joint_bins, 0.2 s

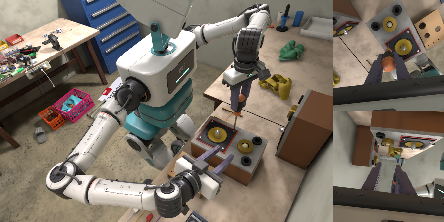R joints 47 84 -45 109 -31 61 -72, 419 -213 252, 16 91 -37, -98 18 0, 40. L joints 113 10 -82 88 -67 102 -126, 389 -13 284, 0 1 -100, -47 -88 0, 29. Torso joints 269. Base. Camera 533 -576 853, -46 52 -72, 82 55 -12

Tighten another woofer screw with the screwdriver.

128 128 128 128 128 128 128 80 131 128 129 125 131 130 132 31 128 128 128 128
